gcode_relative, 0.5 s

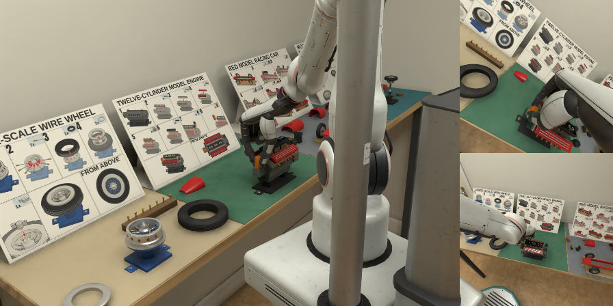R 485 -115 115, 4 2 -100, 97 25 5, 4, tips 25 48 177, 24 82 178, 9 63 98, -14 59 88, -31 58 79. Base. Camera -469 675 641, 75 -54 -38, -60 -80 -5

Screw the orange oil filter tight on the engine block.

G91 G1 X0.1 Y-0.3 Z-0.1 A0.0 B0.0 C0.0 S9.7
M100 (thumb) -12.3 -18.1 3.9
M100 (index) 5.9 17.0 4.2
